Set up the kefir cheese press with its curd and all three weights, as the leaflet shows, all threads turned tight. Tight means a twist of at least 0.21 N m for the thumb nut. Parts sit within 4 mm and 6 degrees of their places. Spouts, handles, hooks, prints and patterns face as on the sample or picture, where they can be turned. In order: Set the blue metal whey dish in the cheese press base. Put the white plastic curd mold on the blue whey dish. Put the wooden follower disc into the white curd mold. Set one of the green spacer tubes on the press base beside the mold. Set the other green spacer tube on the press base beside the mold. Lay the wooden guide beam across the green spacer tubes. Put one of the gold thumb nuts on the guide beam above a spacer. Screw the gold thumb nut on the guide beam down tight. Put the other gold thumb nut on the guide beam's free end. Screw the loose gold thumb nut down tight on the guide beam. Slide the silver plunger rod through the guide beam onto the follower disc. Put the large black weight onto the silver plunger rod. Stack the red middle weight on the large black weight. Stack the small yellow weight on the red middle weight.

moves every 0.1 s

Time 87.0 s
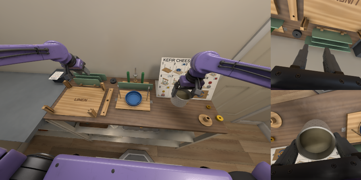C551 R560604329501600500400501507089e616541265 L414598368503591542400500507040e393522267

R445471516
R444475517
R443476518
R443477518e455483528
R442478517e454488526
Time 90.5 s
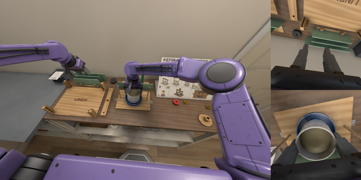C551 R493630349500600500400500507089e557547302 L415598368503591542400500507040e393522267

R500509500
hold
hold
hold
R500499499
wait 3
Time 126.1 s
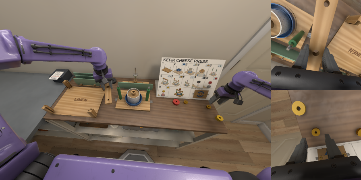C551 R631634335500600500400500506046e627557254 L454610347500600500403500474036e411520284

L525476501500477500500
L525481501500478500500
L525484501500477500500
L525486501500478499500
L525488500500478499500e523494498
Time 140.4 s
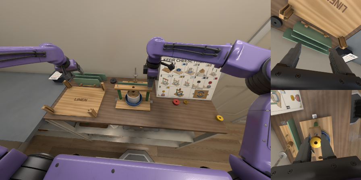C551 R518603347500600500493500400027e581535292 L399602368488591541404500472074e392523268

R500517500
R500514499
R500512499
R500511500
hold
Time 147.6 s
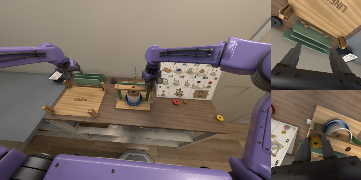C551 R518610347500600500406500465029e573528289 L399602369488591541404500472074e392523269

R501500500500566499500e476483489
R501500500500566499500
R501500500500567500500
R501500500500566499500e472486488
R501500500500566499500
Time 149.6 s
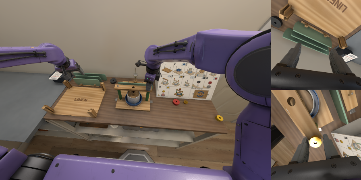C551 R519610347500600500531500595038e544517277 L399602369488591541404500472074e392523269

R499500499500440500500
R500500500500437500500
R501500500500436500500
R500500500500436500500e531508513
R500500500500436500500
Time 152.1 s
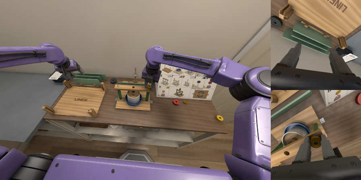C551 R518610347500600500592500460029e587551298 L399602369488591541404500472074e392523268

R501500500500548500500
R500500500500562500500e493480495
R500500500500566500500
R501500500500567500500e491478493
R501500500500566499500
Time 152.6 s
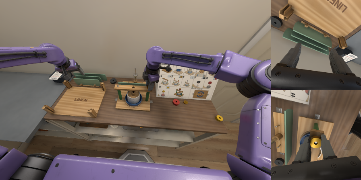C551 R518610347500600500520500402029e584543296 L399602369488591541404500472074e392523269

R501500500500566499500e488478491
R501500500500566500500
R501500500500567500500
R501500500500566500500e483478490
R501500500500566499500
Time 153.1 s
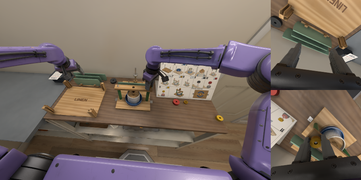C551 R518610347500600500426500433029e577532291 L399602369488591541404500472074e392523269

R501500500500566499500e480481490
R501500500500566500500
R501500500500566500500
R501500500500566500500e475483488
R501500500500566499500
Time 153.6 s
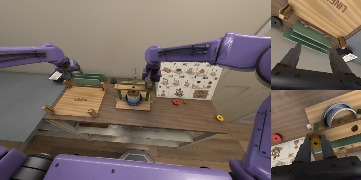C551 R518610347500600500404500530029e567524286 L399602369488591541404500472074e392523269

R501500500500566499500
R501500500500566500500e472487488
R501500500500566499500
R501499500500566499500e472492489
R501499500500566499500
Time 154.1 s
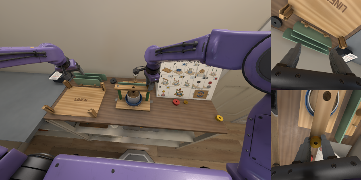C551 R518610347500600500477500597029e555518281 L399602369488591541404500472074e392523269

R501499500500566499500
R501499500500566499500
R501499500500563499500
R501499500500543500500
R501499500500521500500
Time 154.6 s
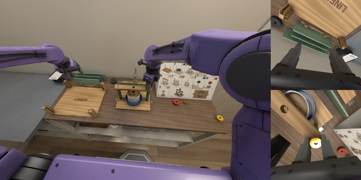C551 R519610347500600500561500579029e542517276 L399602369488591541404500472074e392523268

Re500499500
hold
hold
hold
R501499500500496500510
R501499500500488500509
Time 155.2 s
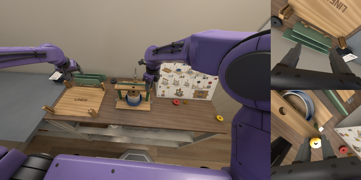C551 R519610347500600500562500578038e542517276 L399602368488591541404500472074e392523269

R500500499500469500500
R500501499500451500500
R500500500500439500500e528502510
R500500500500435500500
R500500500500434500500
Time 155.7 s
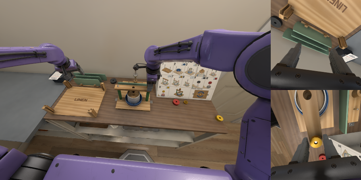C551 R519610347500600500495500600038e551518279 L399602368489591541404500472074e392523269

R500500500500434500500e531508512
R500500500500434500500
R500500500500435500500
R500500500500435500500e529513512
R500500500500435500500
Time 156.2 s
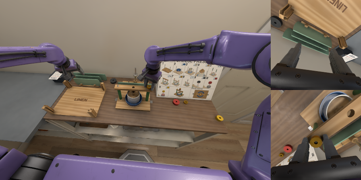C551 R518610347500600500412500547038e564522285 L399602368488591541404500472074e392523268

R500500500500434500500
R500500500500434500500e525518512
R500500499500434500500
R500500499499435500500
R501500500499435500500e520522511
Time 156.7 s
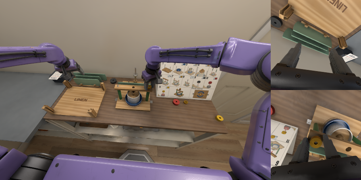C551 R518610347500600500415500448038e575530290 L399602368488591541404500472074e392523268

R500501500500434500500
R500501500500434500500
R500500500500434500500e515523510
R500500500500435500500
R500500500500435500500
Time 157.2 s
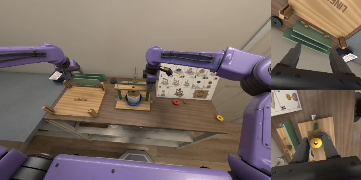C551 R518610347500600500501500400038e582540295 L399602369488591541404500472074e392523268

R500500500500434500500e511523508
R500500500500434500500
R500500500500434500500e509524507
R500500500500439500480
R500500499500461500500
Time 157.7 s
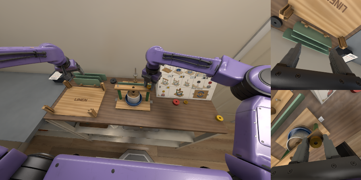C551 R518610347500600500586500449036e586550298 L399602368488591541404500472074e392523268

R500500500500490500500
R500500499500523500500e499494498
R500500499500548500500
R500500499500562500500e494481494
R500500499500566500500
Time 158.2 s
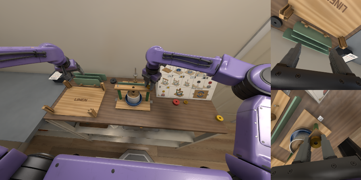C551 R518610347500600500565500424029e585547297 L399602368488591541404500472074e392523268

R500500499500566500500
R500500500500566500500e489477492
R500500500500566500500
R500500500500566500500e487479492
R500500500500567499500
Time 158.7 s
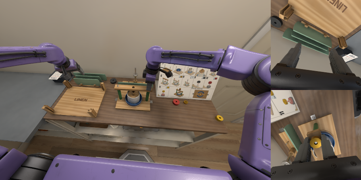C551 R518610347500600500467500406029e580537293 L399602369488591541404500472074e392523269

R500500500500567499500e483479491
R500500500500566499500
R500500500500566500500
R500500500500566500500e478480488
R501500500500566499500
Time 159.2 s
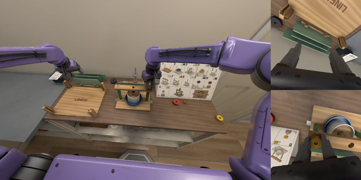C551 R518610347500600500402499481029e571527289 L399602369488591541404500472074e392523269

R501500500500566499500e476483488
R501500500500566499500
R501500500500566499500
R501500500500566499500e471488488
R501500500500566499500
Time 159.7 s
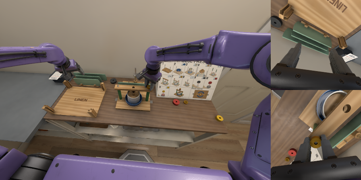C551 R518610347499600500434500575029e560520283 L399602369488591541404500472074e392523269

R501500500500566499500
R501500500500566499500e470494488
R501500500500566499500
R501500500500566499500
R501500500500562499500
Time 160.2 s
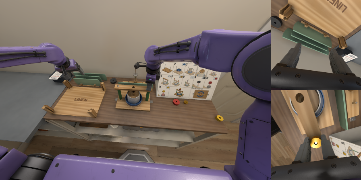C551 R518610347499600500531500595029e546517277 L399602368488591541404500472074e392523268

R501499500500543499500
R501499500500521499500
hold
hold
hold
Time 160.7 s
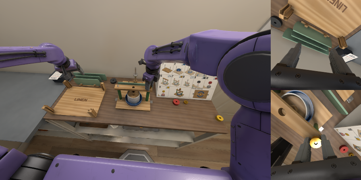C551 R518610347500600500564500577029e541518276 L399602368488591541404500472074e392523268

R501499500500496500510
R501499500500489500509
R501500499500470500500e516499505
R500501499500451500500
R500501500500439500500
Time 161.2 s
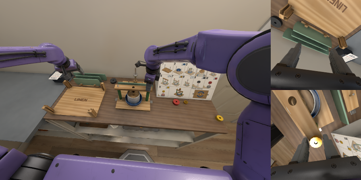C551 R518610347500600500527500596038e545517277 L399602369488591541404500472074e392523268

R500500500500435500500
R500500500500434500500e531505512
R500500500500434500500
R501500500500434500500
R501500500500434500500
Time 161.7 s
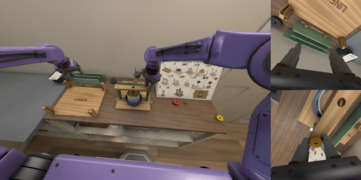C551 R518610347500600500431500573038e558520282 L399602368488591541404500472074e392523268

R500500500500434500500e530514513
R500500500499434500500
R500500500499434500500
R500500500500434500500
R500500500500435500500e524519512
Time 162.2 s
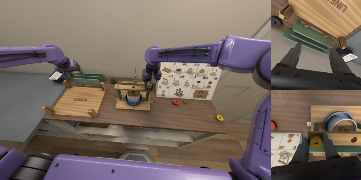C551 R518610347500600500403500477038e570526288 L399602368488591541404500472074e392523268

R500500499500435500500
R500500500500434500500
R500500500500434500500e519523510
R500500500499434500500
R500500500499434500500
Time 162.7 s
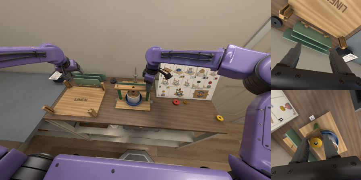C551 R518610347500600500470500405038e580536293 L399602368488591541404500472074e392523268

R500500500500434500500e514523509
R500501500500434500500
R500501500500434500500
R500500500500434500500e510524507
R500500499500434500500
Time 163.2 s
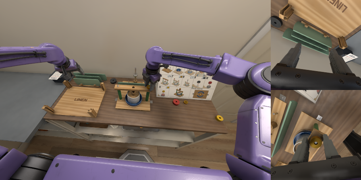C551 R518610347500600500567500426038e585546297 L399602368488591541404500472074e392523268

R500500499500439500480
R501500500500461500500
R500500499500490500500
R500500499500523500500e499495499
R500500499500548500500
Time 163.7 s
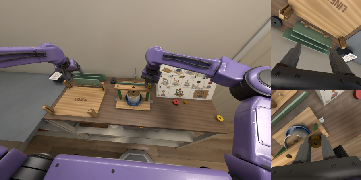C551 R518610347500600500584500445028e586551298 L399602369488591541404500472074e392523268

R500500499500562500500
R500500499500566500500e492478493
R500500500500566500500
R500500500500566500500
R500500500500566500500e488477491
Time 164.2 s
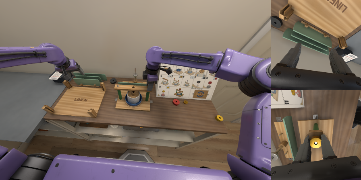C551 R518611347500600500497500400028e582541295 L398602369488591541404500472074e392523269

R500500500500567500500
R500500500500567500500e486479491
R500500500500566500500
R501500500500566499500
R501500500500566499500e479480489
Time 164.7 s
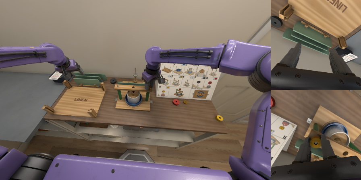C551 R518611347500600500418500443028e575531291 L399602369488591541404500472074e392523269

R501500500500566499500
R501500500500566499500
R501500500500566500500e475482489
R501500500500566499500
R501500500500566499500e474486488
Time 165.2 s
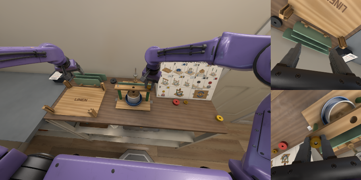C551 R518611347500600500414500551028e565523285 L399602369488591541404500472074e392523269

R501500500500566499500
R501500500500566499500
R501500500500566499500e470492488
R501500500500566499500
R501500500500566499500
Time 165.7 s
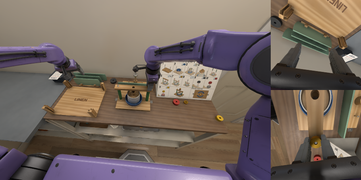C551 R518611347500600500501500600028e552518280 L399602368488591541404500472074e392523268

R501500500500566499500
R501500500500562499500e473499490
R501499500501543500500
R501499500501521500500
hold
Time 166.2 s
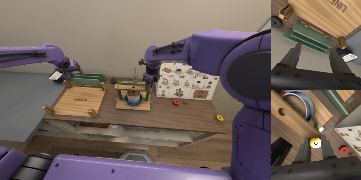C551 R518611347499600500564500576028e542517276 L399602368488591541404500472074e392523268

hold
hold
R501499500500496499510
R501499500500489499500
R501500500500470500500
R500501499500451500500
